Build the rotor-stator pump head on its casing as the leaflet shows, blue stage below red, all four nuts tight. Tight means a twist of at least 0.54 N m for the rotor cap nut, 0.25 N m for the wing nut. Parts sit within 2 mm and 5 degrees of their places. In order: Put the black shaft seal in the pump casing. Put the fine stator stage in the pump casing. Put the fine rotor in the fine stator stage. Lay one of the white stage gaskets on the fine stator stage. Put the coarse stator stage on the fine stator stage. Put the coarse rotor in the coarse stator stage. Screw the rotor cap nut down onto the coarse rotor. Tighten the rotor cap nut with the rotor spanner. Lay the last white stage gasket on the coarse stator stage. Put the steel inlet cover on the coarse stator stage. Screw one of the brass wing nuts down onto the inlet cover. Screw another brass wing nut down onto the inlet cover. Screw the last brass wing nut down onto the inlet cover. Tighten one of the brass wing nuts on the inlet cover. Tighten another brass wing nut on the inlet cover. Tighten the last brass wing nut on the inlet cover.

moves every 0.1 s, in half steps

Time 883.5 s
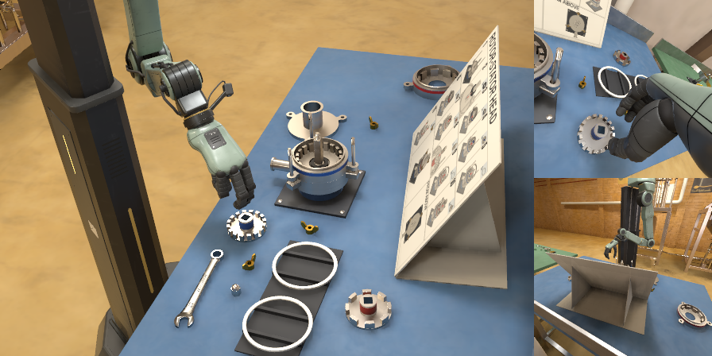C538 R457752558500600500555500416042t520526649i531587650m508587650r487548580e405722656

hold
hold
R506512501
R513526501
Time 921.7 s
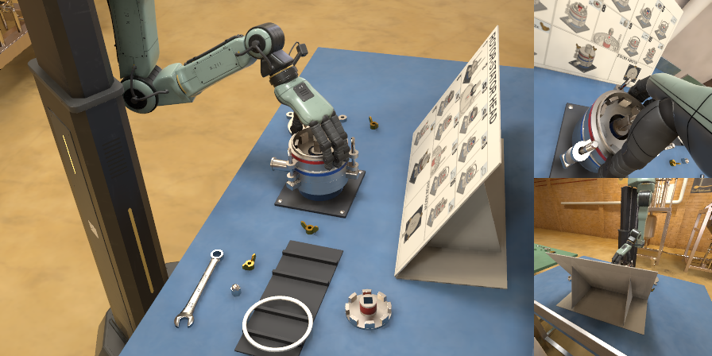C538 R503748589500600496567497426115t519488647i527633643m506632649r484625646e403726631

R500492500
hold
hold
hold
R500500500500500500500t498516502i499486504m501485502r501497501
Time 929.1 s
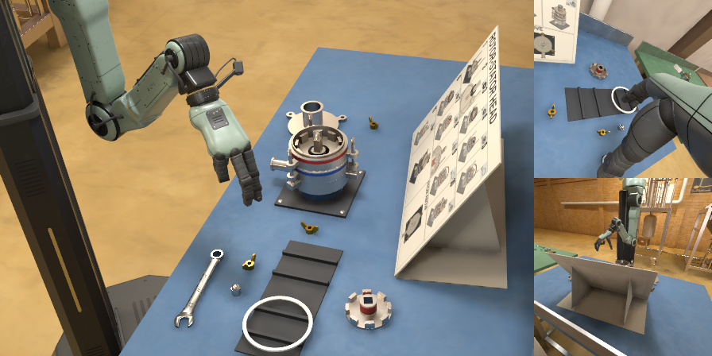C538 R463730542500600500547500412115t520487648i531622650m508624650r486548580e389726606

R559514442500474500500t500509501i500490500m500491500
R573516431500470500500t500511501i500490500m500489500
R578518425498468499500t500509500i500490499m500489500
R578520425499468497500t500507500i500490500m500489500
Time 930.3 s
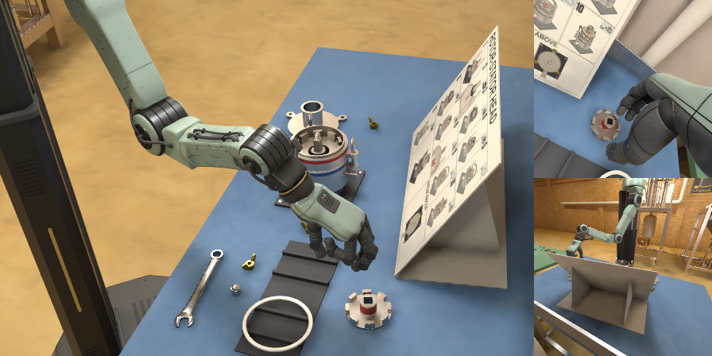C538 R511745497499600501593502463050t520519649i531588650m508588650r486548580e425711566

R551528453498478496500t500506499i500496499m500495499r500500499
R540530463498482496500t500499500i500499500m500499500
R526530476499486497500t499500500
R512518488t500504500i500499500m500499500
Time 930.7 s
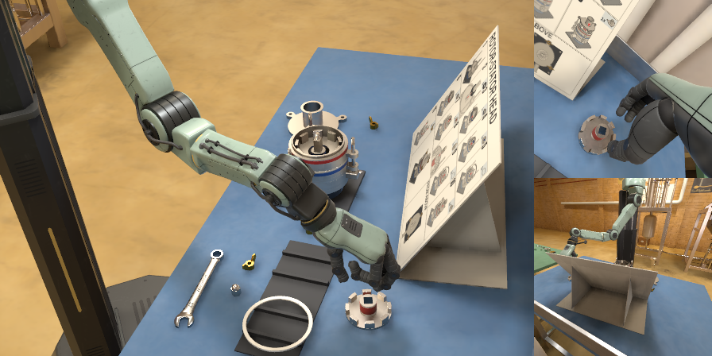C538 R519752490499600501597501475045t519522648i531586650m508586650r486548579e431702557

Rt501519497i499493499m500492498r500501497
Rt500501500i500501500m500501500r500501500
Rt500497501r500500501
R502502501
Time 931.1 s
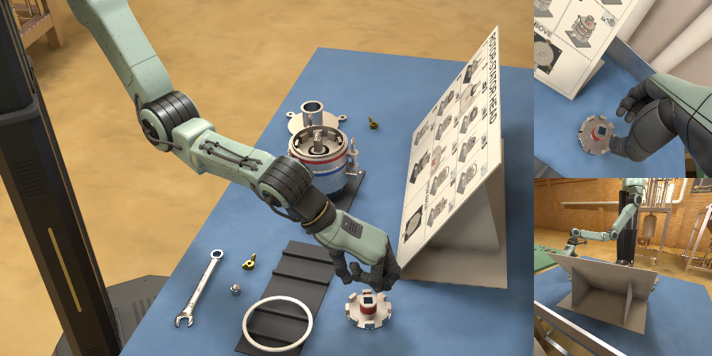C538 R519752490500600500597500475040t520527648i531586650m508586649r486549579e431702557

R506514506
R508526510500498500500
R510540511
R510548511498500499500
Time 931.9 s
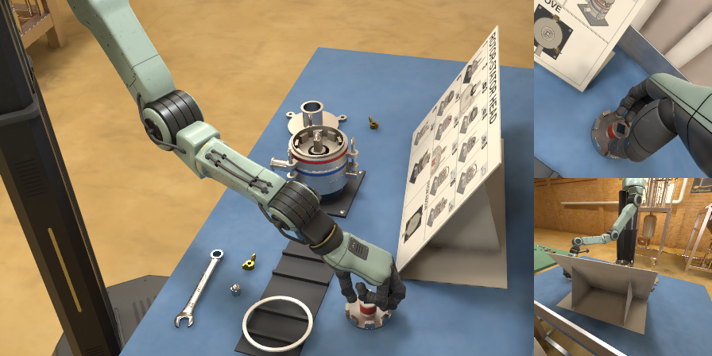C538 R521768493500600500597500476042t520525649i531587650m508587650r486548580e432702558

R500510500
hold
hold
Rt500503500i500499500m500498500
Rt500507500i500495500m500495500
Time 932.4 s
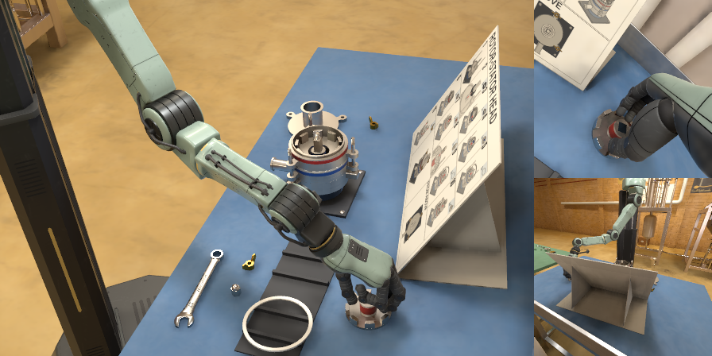C538 R521769493500600500597500476040t520527649i531586650m508586650r486548580e432702558

Rt500510500i500492500m500492500
Rt500511500i500490500m500490500
Rt500503500i500489500m500490500
R500500500t500504498i500501499m500500499r500500499
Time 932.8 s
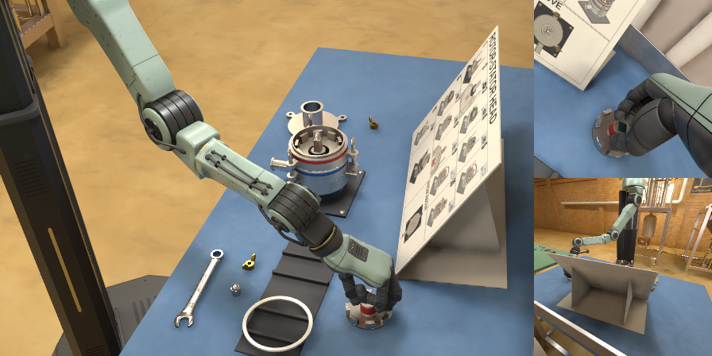C538 R521769493500600500597499476025t520532650i531576650m508578651r486548580e432703558

Rt501518494i499497498m499495496r500500497
Rt503533488i498491496m499489494r500500496
Rt504535486i498486495m499485493
Rt503530489i498486496m500484494r500500497
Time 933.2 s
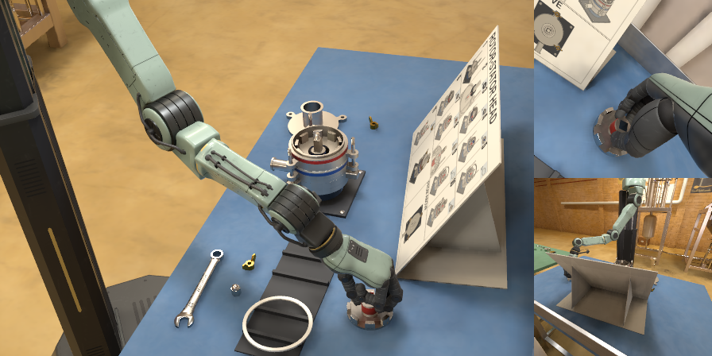C538 R521769493500600500597500476022t521538648i531578649m507579649r486548576e432703558

Rt501522493i498489497m500487496r500500497
Rr500500497
Rr500501497
R500496500r500501497
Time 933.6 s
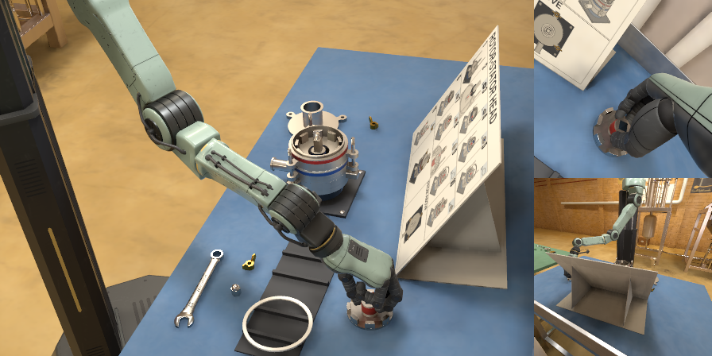C538 R521769493500600500597500476022t520537648i530577649m508579649r486549572e432703558

R500482500
R500466504r500501497
R497446521500502500500t501527490i499488496m500486494
R492434542500506500500t502530489i498486496m500484493r500501498
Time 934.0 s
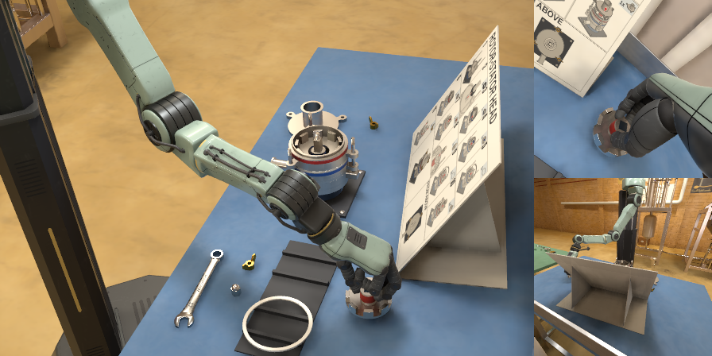C538 R521761496500600500597500474022t520537648i531577649m508579650r486550569e431705560

R491434559500508500500t502533487i498484495m499482492r500502498
R488440572500508500500
R485444581502508501500
R485442589502508501500
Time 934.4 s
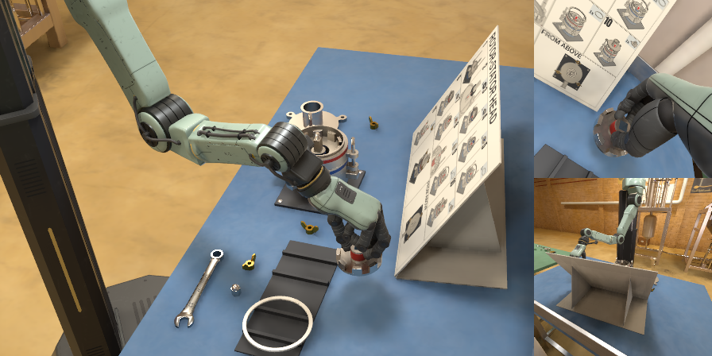C538 R518748512501600499595499468021t520537648i531576649m507579649r486552567e426713572

R485444593501508503500
R485446593501508503500
R484448595502508501500
R484450595502508501500
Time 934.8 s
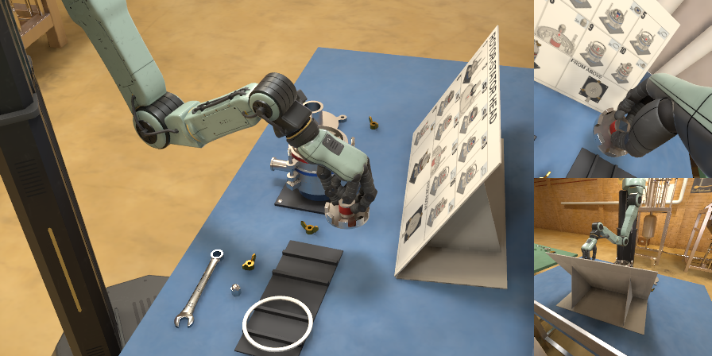C538 R514737533501600499592499462021t520537648i531576649m507579649r486552567e421718583

R483452597502508501500
R485452598502510501500
R484454599502510501500
R484456599502508501500
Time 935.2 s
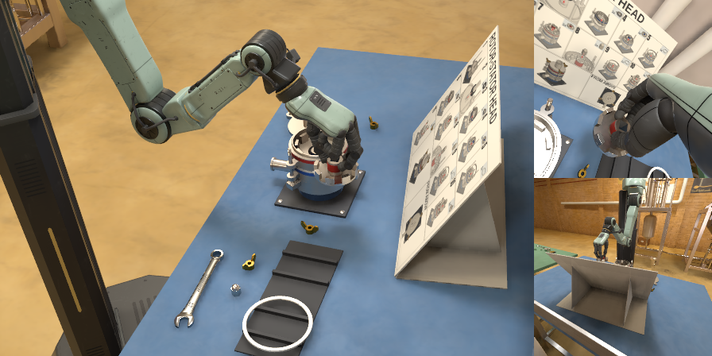C538 R510727554501600499589499455021t520537648i531576649m507579649r486552567e418721592

R483462601502508501500
R483464601501508503500
R482472603501508503500
R483478604502508501500
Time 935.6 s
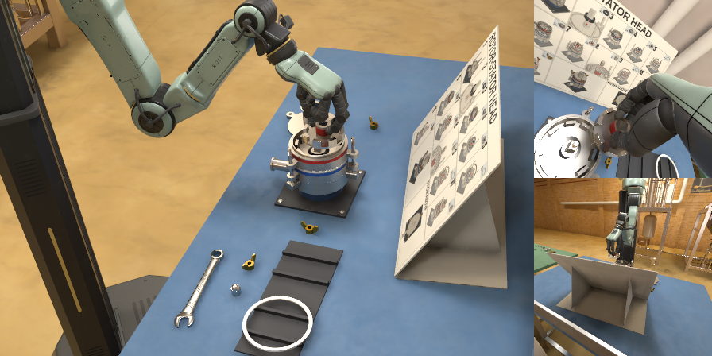C538 R506720576500600499586499449021t520537648i531576649m507579649r486552567e416722600

R486498587502508501500
R489518566502506501500
R494530538t501532487
R496530514502502501500
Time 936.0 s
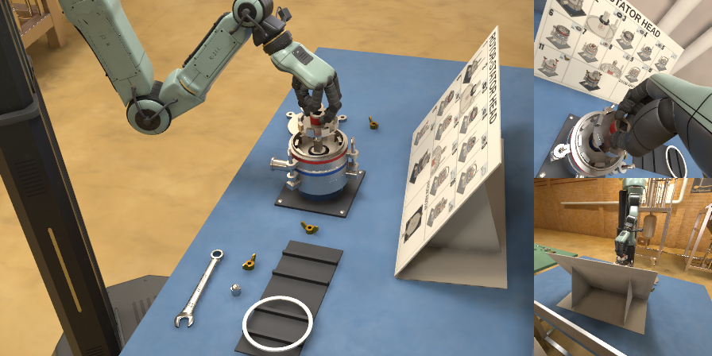C538 R504725589500600499584499446021t520537648i531576649m507579649r486552567e412724605

R499518502
R500504500
hold
hold
hold
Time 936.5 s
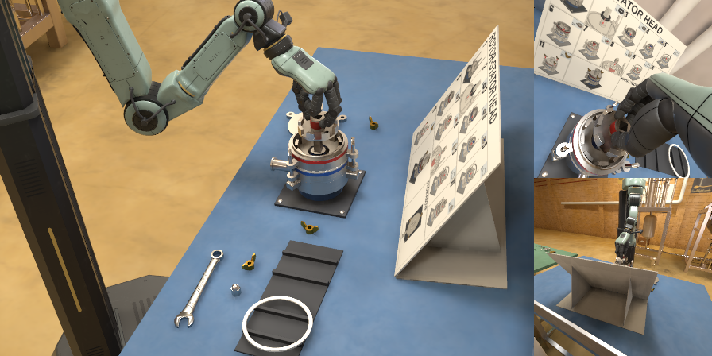C538 R504727589500600500584500445021t520537648i531576649m507579649r486552567e410724605

R498498499500498500500
R497498501500494500500
R498498503498494499500
R498498503499494497500
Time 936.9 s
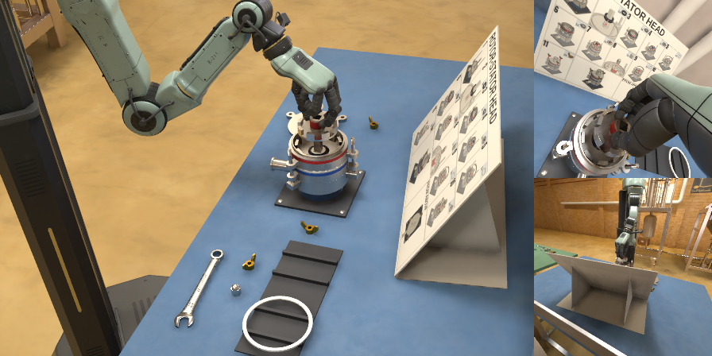C538 R504727589500600499586499448021t520537648i531576649m507579649r486552567e409724605

R497500501499494497500
R497500501500496500500
R499500502500496500500
R500504500
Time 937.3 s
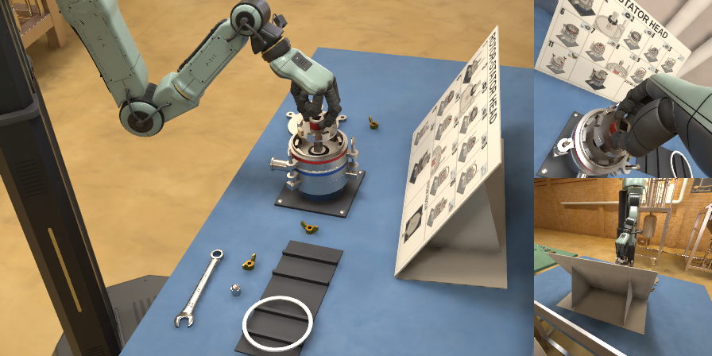C538 R504728589501600499587499452021t519537648i531576649m507579649r486552567e408725605

R500506500
R497508501m501481491
R497508501
R500506500
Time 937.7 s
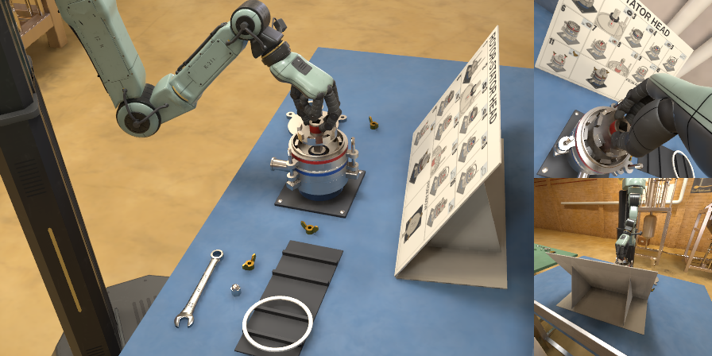C538 R503730589501600499587499451021t519537648i531576649m509579649r486552567e406725605

R500506500
R500508500
R500508500
R500506500
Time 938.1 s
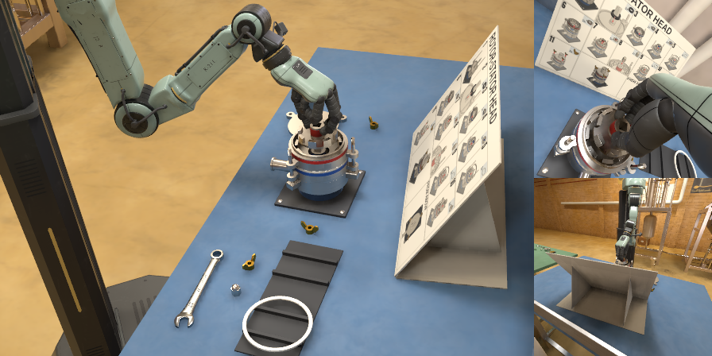C538 R504732589501600499587499451021t519537648i531576649m509579649r486552567e404725605

R498506499
R497508501
R499508502
R500508500
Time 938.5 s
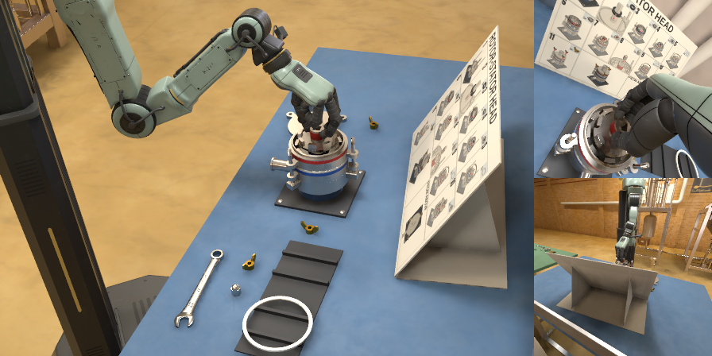C538 R503735589501600499587499451021t519537648i531576649m509579649r486552567e403725606

R500508500
R499508502
R499508502
R500508500
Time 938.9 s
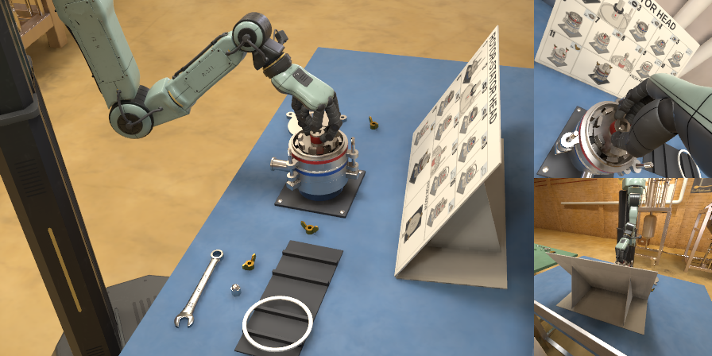C538 R503737589501600499587499451021t519537648i531576649m509579649r486552567e401726606

R499508502
R499506502
R499506502
R499508502
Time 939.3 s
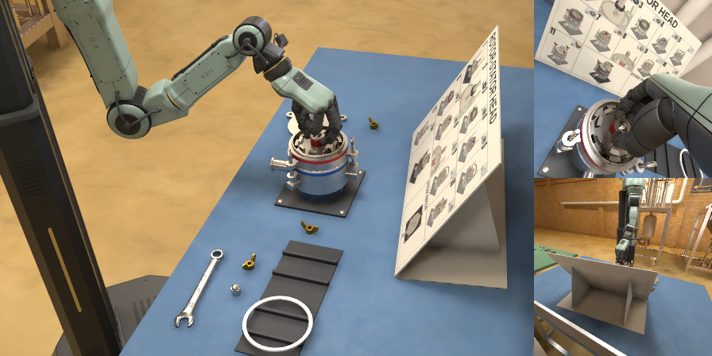C538 R503739589501600499587499451021t519537648i531576649m509579649r486552567e400726606

R501508503
R501508503
R499506502
hold
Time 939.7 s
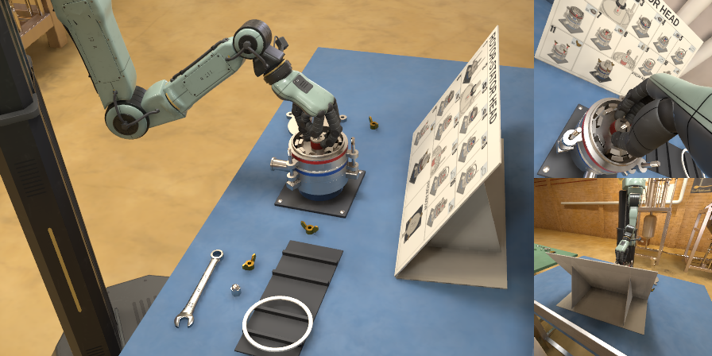C538 R503741589501600499587498451021t519537648i531576649m509579649r486552567e399726606

R499498502
Rt503532488
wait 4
R501500503t502517495i498492498m499490496
Rt500501500i500500501m500499500
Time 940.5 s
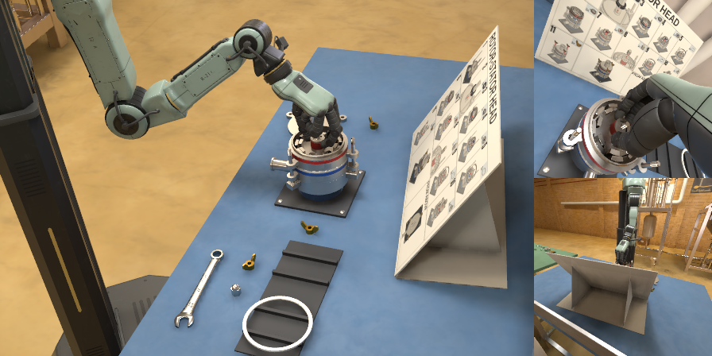C538 R503741589501600499587498451022t519537648i531576649m508579649r486552567e399726606

Rt500499500i500501500m500501500
hold
Rt500500499i500501499m500500499
Rt501500500i500501500m500500499
Rt501496500i500505500m500504500r500500501
Rt501490500i500509500m500508500r500498505
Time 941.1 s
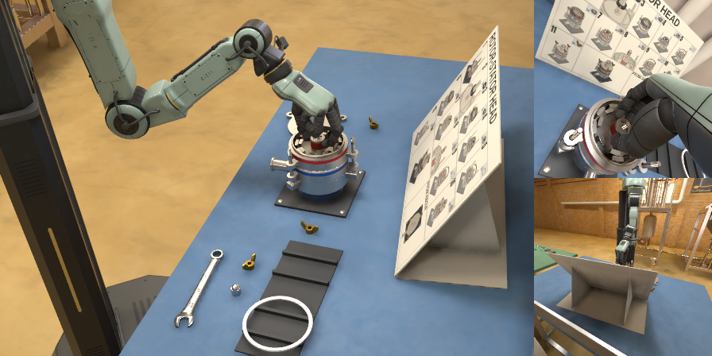C538 R503741589501600499587499451028t519534648i532579649m508583649r486552567e399726606

Rt500491500i499508500m500508500r500499506
Rt500495500i499504500m500503500r500499506
Ri499500501m500499501r500499506
Ri500500501m500497501r500499505
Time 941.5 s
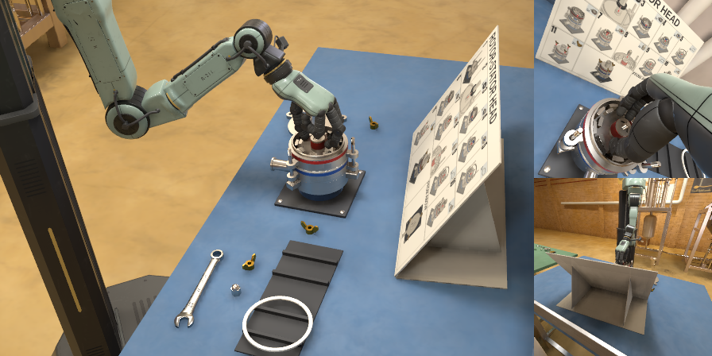C538 R504741589501600499587499451042t519527648i531586649m508589650r486550575e399726606

R498486499m500497500r500498505
R498462499t500499501
R500450500502500501500
R500452500
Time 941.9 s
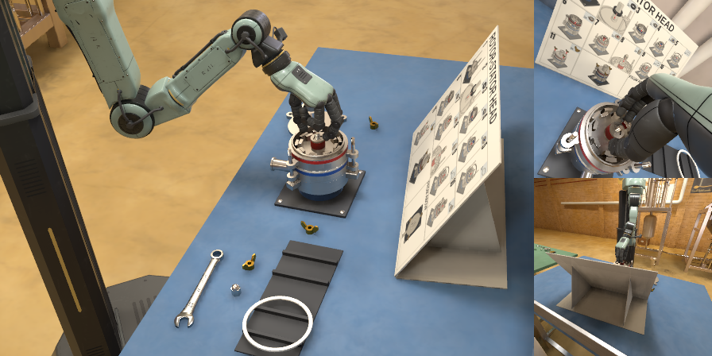C538 R503734589501600499587499451042t519525649i531586650m508586650r486548579e403725605

R503464499501500503500
hold
hold
hold
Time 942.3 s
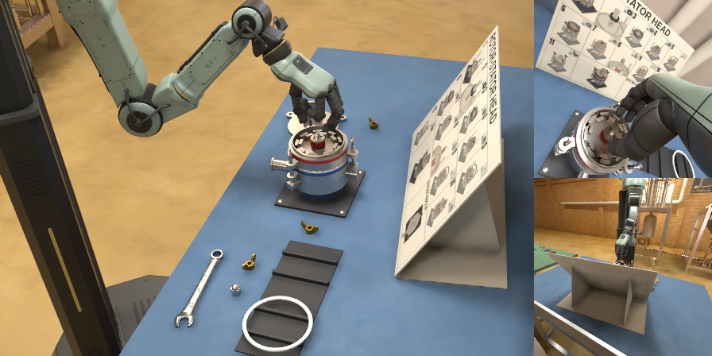C538 R504729589500600500587500451042t519525649i531586650m508586650r486548579e407725605

hold
Rt500499500i500502501
Rt500491501i498511502m499491496
Rt500478502i495525502m498471473
Rt500468499i493529499m499469455
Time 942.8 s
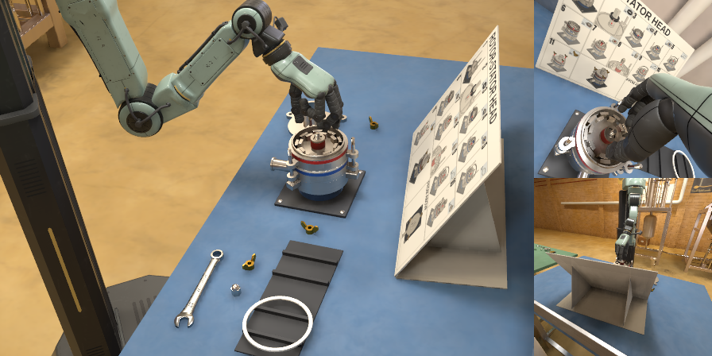C538 R504730589500600500587500451055t519511651i528605653m506565633r486548579e407725605

Rt500472497i493527496m501480453
Rt500482497i493515496m501494471
Rm501497488
Rm500499493
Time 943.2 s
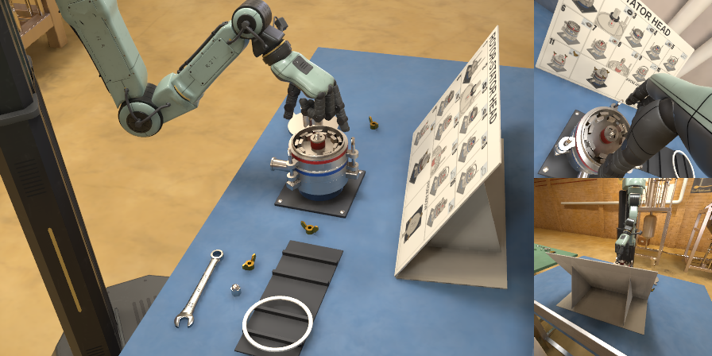C538 R504730589500600500587500451081t519488648i520625648m508552595r486548579e407725605

Rm500500495
R492494490t500508501i500497501m500501496
R481482473t500512501i500493501
R468482449t500513501i500490501
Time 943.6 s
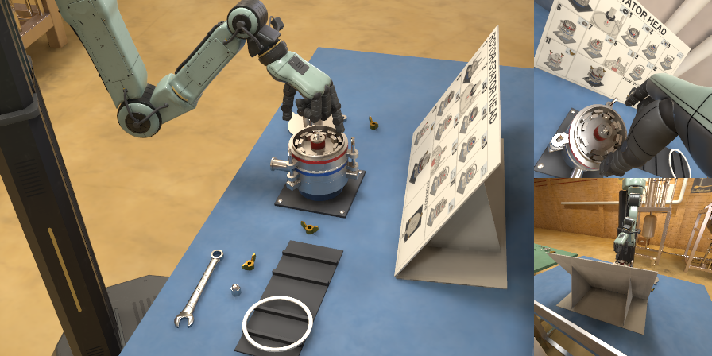C538 R501727585500600500587500452070t519497649i520619650m508553590r486548579e407725605

R453492426500502500500t500512500i500490500
R446500415t500511500i500491500
R444506414500502500500t500511500i500490500
R444512414t500511500i500490500
